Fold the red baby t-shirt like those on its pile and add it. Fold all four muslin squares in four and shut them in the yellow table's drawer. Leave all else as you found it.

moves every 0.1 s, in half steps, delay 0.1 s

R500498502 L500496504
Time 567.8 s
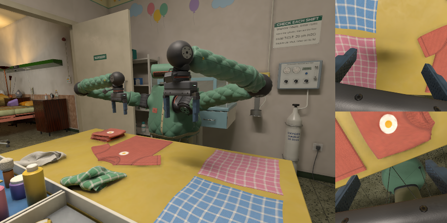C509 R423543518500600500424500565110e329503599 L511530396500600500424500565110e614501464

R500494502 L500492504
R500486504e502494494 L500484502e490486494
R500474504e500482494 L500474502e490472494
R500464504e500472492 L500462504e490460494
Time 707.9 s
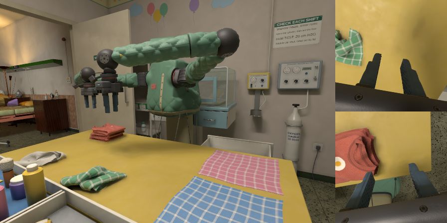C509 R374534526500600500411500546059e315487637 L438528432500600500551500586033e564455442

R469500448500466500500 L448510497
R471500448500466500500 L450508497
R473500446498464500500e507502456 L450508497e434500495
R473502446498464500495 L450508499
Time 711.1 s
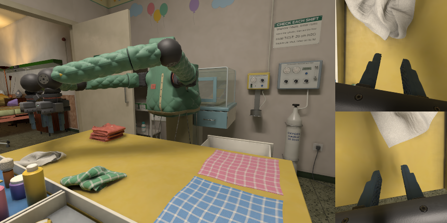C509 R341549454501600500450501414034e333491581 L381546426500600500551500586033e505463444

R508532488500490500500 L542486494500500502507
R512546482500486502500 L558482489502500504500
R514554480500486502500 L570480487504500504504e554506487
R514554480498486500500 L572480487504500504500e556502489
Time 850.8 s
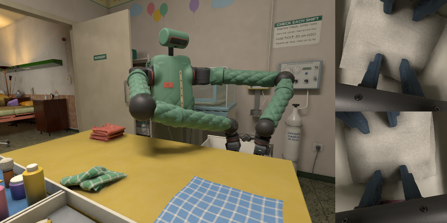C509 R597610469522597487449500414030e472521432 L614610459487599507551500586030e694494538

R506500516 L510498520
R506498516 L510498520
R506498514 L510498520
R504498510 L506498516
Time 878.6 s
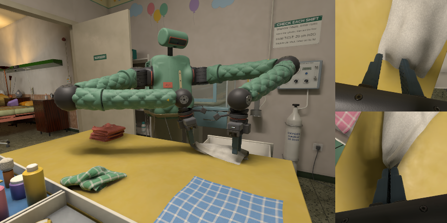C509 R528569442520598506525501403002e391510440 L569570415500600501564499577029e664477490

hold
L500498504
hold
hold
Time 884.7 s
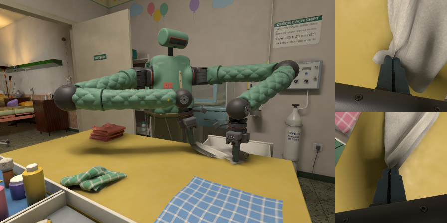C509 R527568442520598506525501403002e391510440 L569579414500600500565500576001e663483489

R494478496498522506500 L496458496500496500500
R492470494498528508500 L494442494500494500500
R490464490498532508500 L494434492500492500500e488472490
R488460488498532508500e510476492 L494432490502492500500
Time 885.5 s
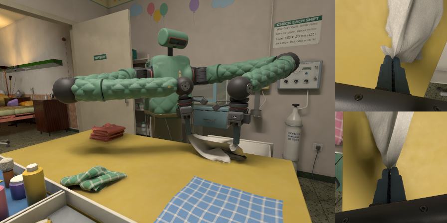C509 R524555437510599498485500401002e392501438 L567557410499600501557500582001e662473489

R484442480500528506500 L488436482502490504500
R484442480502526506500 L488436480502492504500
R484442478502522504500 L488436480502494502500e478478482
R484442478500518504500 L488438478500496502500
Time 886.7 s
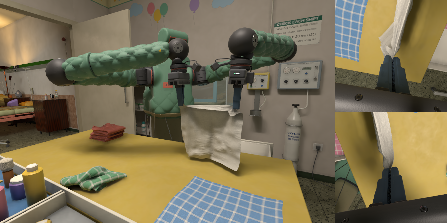C509 R513519422505600497451500413002e387482440 L559520395495600503550500586001e653457483

R492466490500502502500 L494466486
R494476494 L498478492
L502488496
R500494502
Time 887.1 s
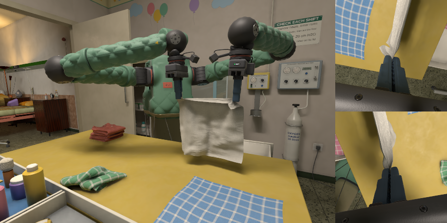C509 R511513419505600497449500414002e386479440 L558514392496600503551500586001e650455481

hold
L502498504
hold
hold
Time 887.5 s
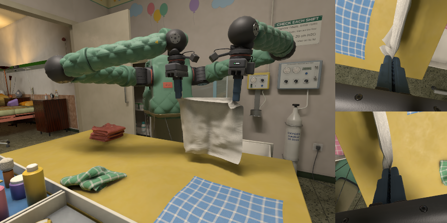C509 R511513419505600497449500414002e386479440 L558514392495600503551500586001e649455481

hold
hold
hold
hold
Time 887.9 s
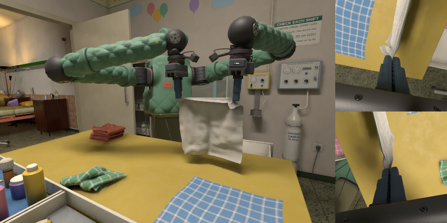C509 R511513419505600497449500414002e386479440 L558514392496600503551500586001e649455481

hold
hold
hold
hold
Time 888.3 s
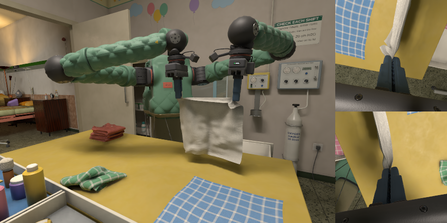C509 R511513419505600497449500414002e386479440 L558514392496600503551500586001e649455481

hold
hold
hold
hold
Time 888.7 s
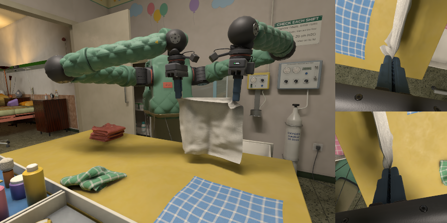C509 R511513419505600497449500414002e386479440 L558514392496600503551500586001e649455481

hold
hold
hold
hold
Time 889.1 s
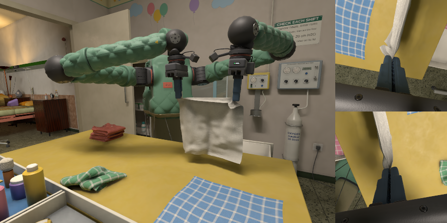C509 R511513419505600497449500414002e386479440 L558514392496600503551500586001e649455481

hold
hold
hold
hold
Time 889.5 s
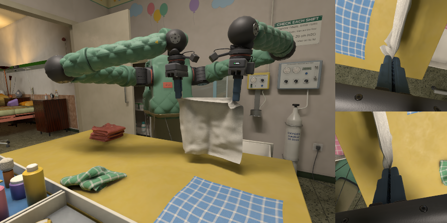C509 R511513419505600497449500414002e386479440 L558514392496600503551500586001e649455481

hold
hold
R496500496 L498500494e484504486
R492504488498500502500 L494500486
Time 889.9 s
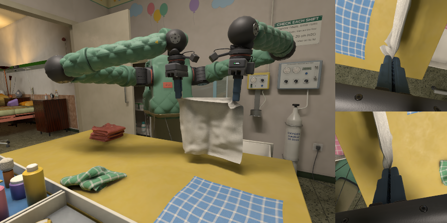C509 R511513419505600497449500414002e386479440 L558514392495600503551500586001e649455481

R486510476496500502500 L486504476496498502500
R484516470494500504500 L482512472492498504500
R484524472490500508500 L484522472488500506500
R488530478486500510500 L490526478486500508500
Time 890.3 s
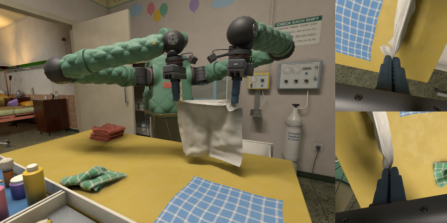C509 R508516413503600494449496414002e385480441 L554516387494600500550504587001e646455479

R494534486484502510500 L494534486482498510500
R498536494482502510500 L498538496480498510500e516536504
R504534510480500510500 L506534508480498510500e528532516
R510528522480500512500 L510528520480500512500e536530524
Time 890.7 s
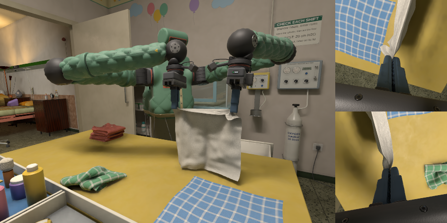C509 R507523410496598483449483415002e385481441 L553523384487598487549517586001e649461480

R516522530482502510500 L516522530482500510500e542532530
R518516534486502508500 L520518534486500508500e540530530
R518516534488500508500 L520518536488498508500
R520516534490500508500 L520516536490498506500
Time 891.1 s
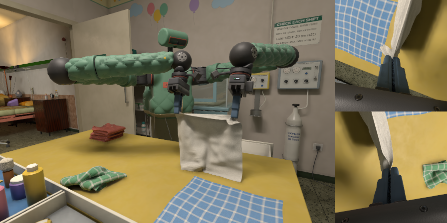C509 R510528416489595471450469419002e389481439 L556528389481595476547531583001e659465487

R520516536492500506500 L520514536492500504500
R520514538494502504500 L520514536494500504500
R518514538e530508486 L520516538
R518516538498500500500e526506490 L520516538498500502500
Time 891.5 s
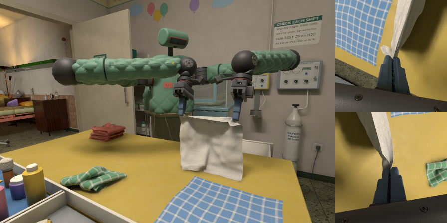C509 R514532423485593466451463421002e396482436 L560532396477593471545537581001e667468494

R518520538e526514490 L518518536
R518524536e528518490 L518522536
R516520532e528498490 L518520532
R516524534e530480492 L518524534
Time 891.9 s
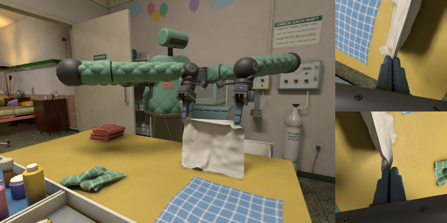C509 R518537430486593465452463421002e401483434 L564537403477593470545537581001e672471501

R516522534e530490488 L516522534e512514516
R516524536e526512490 L516526536
R516520534502500500500e526516492 L516518530500500498500e510510512
R514528534504500500500 L516528532504500498500
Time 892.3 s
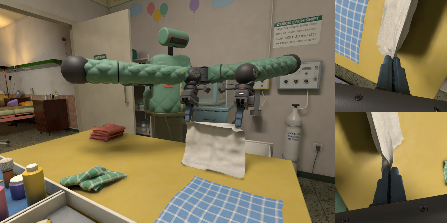C509 R522542437486593465452463421002e407481432 L568542410477593470545537581001e677472506

R514528532506500498500 L516528532506500498500
R514522530506500496500 L514520530504500496500
R512524528506500496500 L512520528504500496500
R510520526 L510518524506500496500
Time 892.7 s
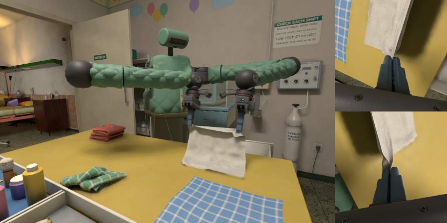C509 R526548443487594469451467419002e411485430 L572548416479594473546534582001e680475510

R506512518504500498500 L508512518
R504508512 L504508512502500498500
R500502508 L500502508
hold
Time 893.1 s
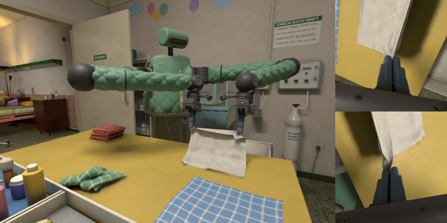C509 R528551446488595471451469419002e413489430 L574551419480595476546531583001e681476512

L498496502
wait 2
R496500496504500496500 L496500496504500498500
R494504490510500494500 L494502490510500494500
R490510480516500490500 L490508482516502490500
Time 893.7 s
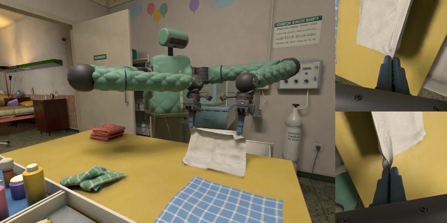C509 R528551446489595472451470418002e413489430 L574551419480595477547530583001e680476511

R488512474520500488500 L490510476520502488500
R486514474520498488500 L490512474522500488500e453492439
R488512472520498488500 L490512476520500488500
R488512474518498488500 L490510476518502488500
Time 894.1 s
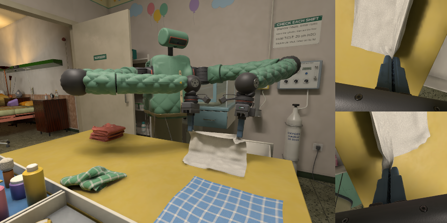C509 R526554441497599484449485415002e403493433 L572554415487599490549515586001e673474501

R488514474518500490500 L492512476518502488500
R488512474516500490500 L490512476516500488500
R490514474516498490500 L490514478514500490500
R488518474516498490500 L490516478514502490500
